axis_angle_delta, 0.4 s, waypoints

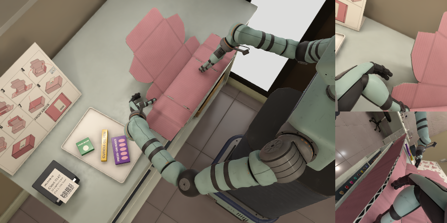R 463 -128 832, 32 -2 -95, 16 99 3, 81, tips 13 -12 103, 17 87 105, 4 89 105. L 577 187 872, -7 -92 -37, -90 -11 43, 70, tips 12 2 105, 18 -80 105, 4 -81 105. Base. Camera 171 651 2162, 21 -33 -92, -81 -58 2

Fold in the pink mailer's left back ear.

right position: 0.0 -0.2 -1.2; rotation: 0.59 0.40 -0.70 0.9; gripper: 7.3; thumb: 1.5 1.5 0.3; index: 0.1 -1.3 0.3; middle: 0.0 0.0 0.0
left position: -2.3 -3.2 -0.7; rotation: 0.21 -0.21 -0.96 2.1; gripper: 7.0; thumb: 0.0 0.0 0.0; index: 0.0 0.0 0.0; middle: 0.0 0.0 0.0
base: 0.0 0.0 0.0
